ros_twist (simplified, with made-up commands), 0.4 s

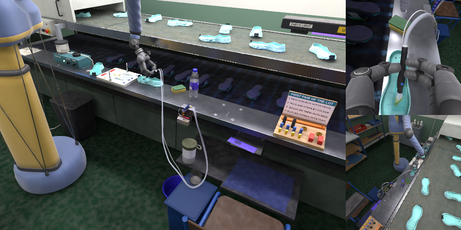R 234 -886 844, -33 -53 -78, -86 51 2, 6, tips 0 -16 159, 15 13 159, -15 12 160. Base. Camera -1419 -1101 1562, 83 3 -55, 4 -100 1

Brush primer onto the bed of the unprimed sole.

twist: {linear: {x: -0.002, y: 0.000, z: 0.001}, angular: {x: -0.01, y: 0.00, z: 0.00}}
gripper: {position: 0.000}
thumb: {thumb_x: 0.000, thumb_y: 0.000, thumb_z: 0.000}
index: {index_x: 0.000, index_y: 0.000, index_z: 0.000}
middle: {middle_x: 0.000, middle_y: 0.000, middle_z: 0.000}
cmd_vel: {linear: {x: 0.000, y: 0.000}, angular: {z: 0.000}}
